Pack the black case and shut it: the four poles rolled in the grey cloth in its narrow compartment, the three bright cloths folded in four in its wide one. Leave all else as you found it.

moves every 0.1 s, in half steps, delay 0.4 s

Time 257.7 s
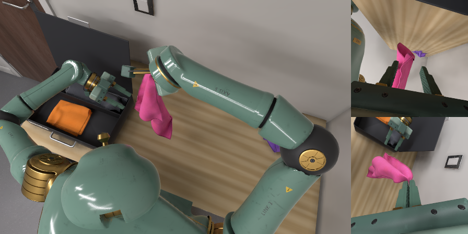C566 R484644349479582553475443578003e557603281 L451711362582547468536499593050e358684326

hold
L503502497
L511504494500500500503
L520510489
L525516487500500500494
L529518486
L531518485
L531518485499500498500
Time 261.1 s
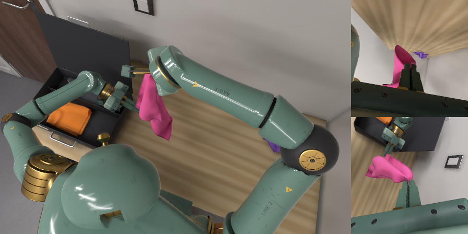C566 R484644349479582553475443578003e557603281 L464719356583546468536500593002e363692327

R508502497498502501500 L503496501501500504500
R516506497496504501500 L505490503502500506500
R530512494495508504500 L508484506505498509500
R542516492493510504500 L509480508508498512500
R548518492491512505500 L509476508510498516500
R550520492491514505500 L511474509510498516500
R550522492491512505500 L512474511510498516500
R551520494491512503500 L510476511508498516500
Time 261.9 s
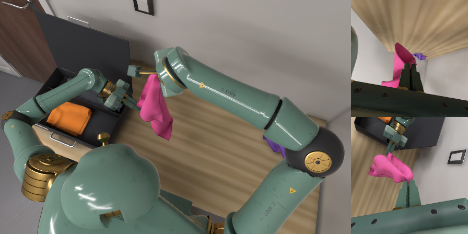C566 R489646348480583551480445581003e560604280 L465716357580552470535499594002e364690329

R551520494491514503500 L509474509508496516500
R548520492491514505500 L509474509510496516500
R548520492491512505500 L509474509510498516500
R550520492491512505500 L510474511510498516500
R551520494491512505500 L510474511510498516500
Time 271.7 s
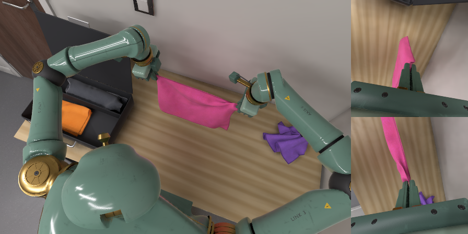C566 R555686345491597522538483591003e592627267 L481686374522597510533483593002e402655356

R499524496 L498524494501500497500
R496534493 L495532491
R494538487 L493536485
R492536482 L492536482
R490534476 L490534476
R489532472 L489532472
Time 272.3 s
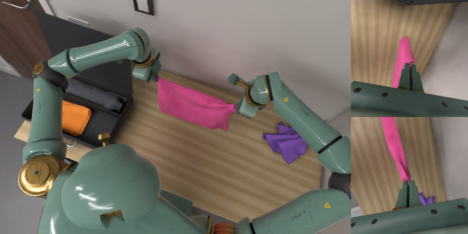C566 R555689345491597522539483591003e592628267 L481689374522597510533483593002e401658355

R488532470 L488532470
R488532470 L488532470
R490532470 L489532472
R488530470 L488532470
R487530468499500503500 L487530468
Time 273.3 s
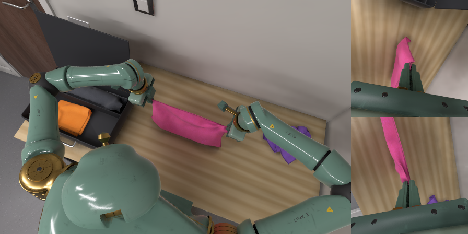C566 R550708332490597522539483591003e598637263 L475708361523597510533482593002e392669353

R487524466498500501500 L487524466
R486524465 L487526466498502501500
R486526465498500501500 L486526465
R487526466498500501500 L486526465498500501500
R487526466498500501500 L487524468
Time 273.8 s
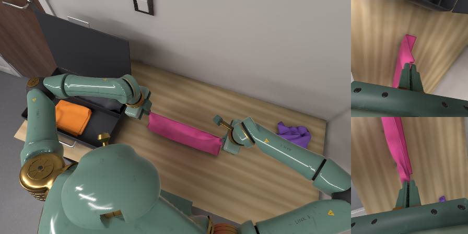C566 R546716322489597521538484591003e600639260 L472716351522597509533484593002e388673351

R487524468498500501500 L488522470498500501500
R490516476 L490516476
R495510485 L493510485
R497504492 L497506492
hold
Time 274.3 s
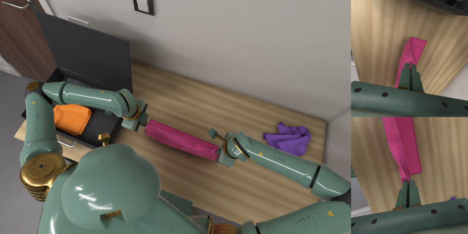C566 R542723313489597520538486591003e601643259 L468723342522597508533485593002e385677349

hold
L500498500
hold
hold
R498504494496500501500 L499504496498500501500
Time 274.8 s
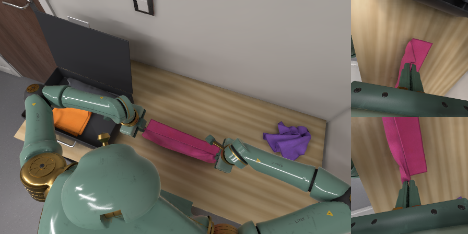C566 R541726309489597519538486591003e601644259 L467726339521597507533486593002e384678348

R494510487494500502500 L495508491496502501500
R490516478491498503500 L492516484491502505500
R487522473487496504500 L491522480487502506500
R488528477485496505500 L492526484485502505500
R493530485484498508500 L495528491483504506500
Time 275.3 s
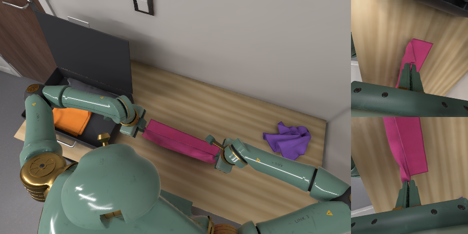C566 R541727309488598518538488592003e601645259 L466727338521598506534487593002e384678348

R499530498482498508500 L501530502482504508500
R504528511482496508500 L506530513482504508500e517520501
R509526520483496506500 L508526523484502508500
R511524528485498505500 L509524527485502505500
R512524530487498504500 L512522530489502504500
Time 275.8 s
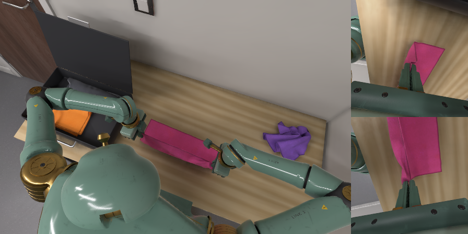C566 R538734304483598504536502593003e601648262 L465734335516598492537502593002e384681347

R513522532489498506500 L515522531489502504500
R513522532489498506500 L513522532489502506500
R514524529489498504500 L510524530489502506500
R511526528491498503500 L511526528491502503500
R511528526492498503500 L511528528491502503500
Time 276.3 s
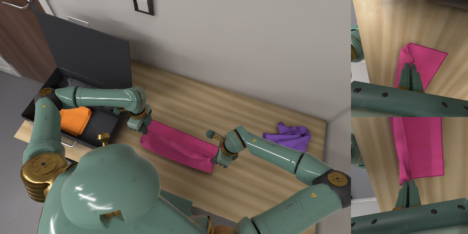C566 R541741311478597489533518593003e598652270 L468741342510597477538518591002e390685348

R511530526491498503500 L511528526491502503500
R511530526491498503500 L511528526492502503500
R511528526492498503500 L509528527492502503500
R513528525492498503500 L510528528493502504500
R513528525492498503500 L511528526493500504500
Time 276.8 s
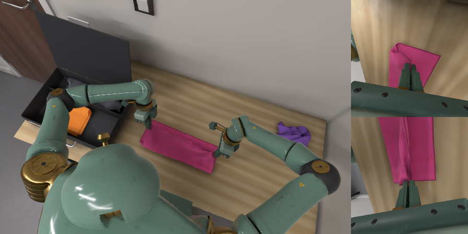C566 R544749320473594477529530591003e592659280 L471749351504594466539530587002e400689349

R511526526494500502500 L510526524494500502500
R506520519496500501500 L508518518
R503512509 L504512511498500501500
R503504503
R503500501
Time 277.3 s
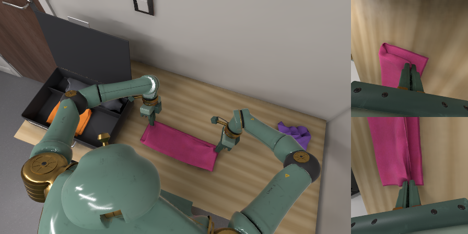C566 R547757326471591470527538589003e587665286 L474757357501591459539537584002e408692349

hold
hold
R498500501 L498500501
R496500501 L497500503
R492500503498500501500 L494500506499502503500
R491500505 L490500508
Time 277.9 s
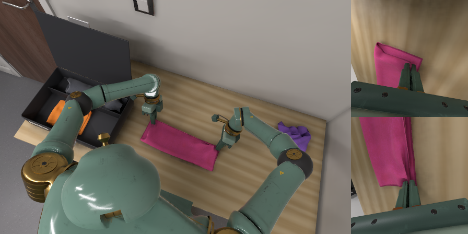C566 R548759329471591469527539588003e585668289 L474759360501591458539538584002e412693349

R491500505498500501500 L492500507
R492500503 L493500504498500501500
hold
hold
hold
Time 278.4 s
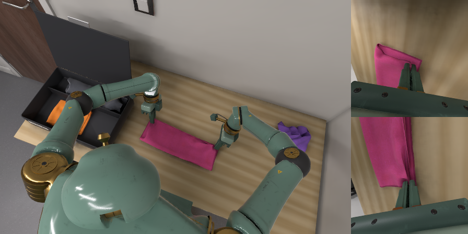C566 R546759330470590468527539588003e583669290 L473759361500590457540539583002e412693349

R499498498500500500507 L500498500500500500514
R500498500500500500513 L500496500
R501496502 L500496500
R501496502 L501496502
R501496504 L501496504
R504496505 L502496506
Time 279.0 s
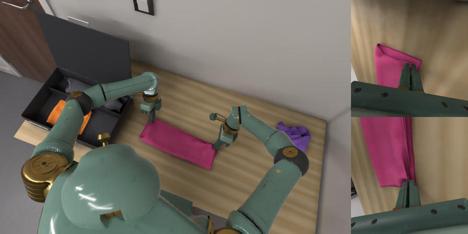C566 R546759330470590468527540588003e583669291 L472759362500590457540540583014e413693349

R506490513 L504490513
R510480518499500498506 L506480519502500499506
R511462520503500495500 L505462521506500500500
R511444520507500489504 L503444522513498502503
R508430512513500483500 L501430515522498503500
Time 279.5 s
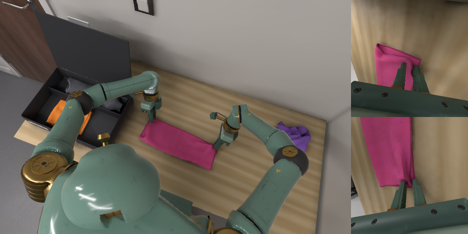C566 R546759331470590468527540588016e582669291 L473758363500590456540540583016e413692350

R504426505518502477503 L500426506527498506504
R500424500517502475500 L500424500529498505500
R499428498516502478500 L499428498527498506500
R500446500511502484500 L498448501520498504500
R500466500507500489500 L500468500511500503500
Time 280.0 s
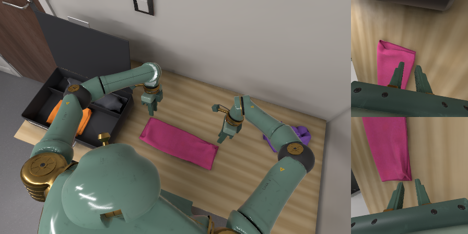C566 R549747336478594473530533590026e583659291 L474746368499594466538532587025e412685352

L497484499
R500496500502500499504
hold
hold
hold
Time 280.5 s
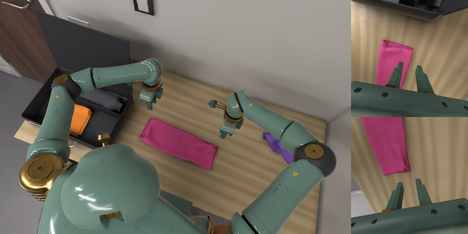C566 R549731336495599486535515592029e585645287 L474731368495599487536514592029e408674355

hold
R503498497500502500500 L503500497502494499500
R508498497500506500500 L508502491502490499504
R517498494499510498500 L514506485503482501500
R527500491501514497500 L518508479503474501500
R534500489501520497500 L520508477503472501500
